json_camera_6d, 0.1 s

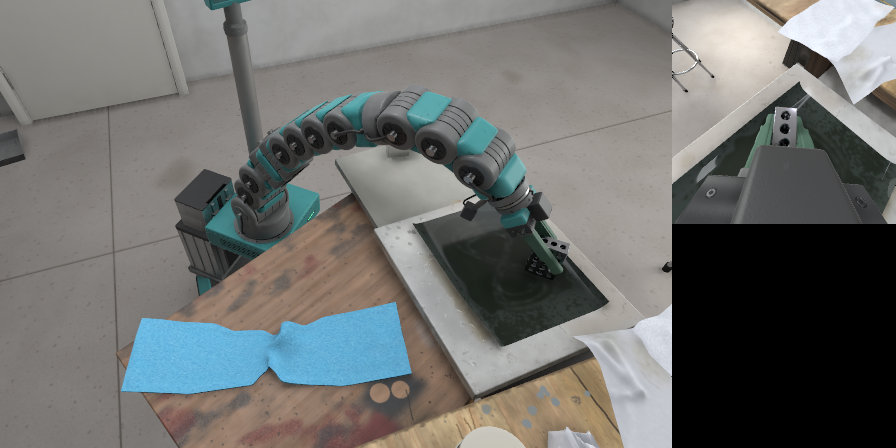R 382 62 812, 64 71 30, -46 66 -59, 25. Camera 1508, -1 -67 -74
{"arm": {"position": [0.382, 0.062, 0.812], "rotation": [0.618, -0.235, -0.751, -0.464, 0.662, -0.589], "gripper": 0.025}}

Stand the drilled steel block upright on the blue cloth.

{"arm": {"position": [0.379, 0.056, 0.805], "rotation": [0.619, -0.235, -0.750, -0.464, 0.662, -0.589], "gripper": 0.000}}
